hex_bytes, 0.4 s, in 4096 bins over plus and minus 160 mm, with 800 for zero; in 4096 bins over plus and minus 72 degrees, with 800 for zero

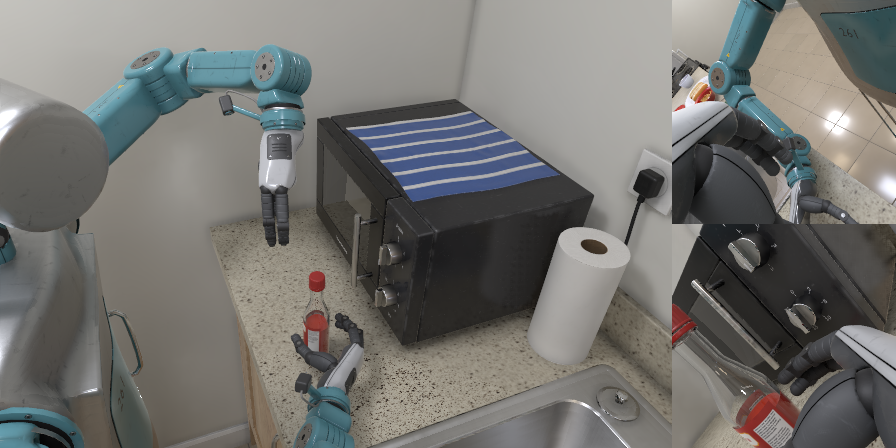R -10 693 653, -51 7 85, 86 0 51, 71, tips 15 4 124, 21 90 126, 4 90 126. L -78 470 662, 0 100 0, -10 0 100, 60, tips 15 -9 124, 21 -84 126, 4 -84 125. Camera 1672, 2 58 81, 100 -3 0

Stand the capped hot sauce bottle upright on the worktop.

8678075EC80080080037C8008008008008008008008008008008008008008008005DD800800800800800800800800800
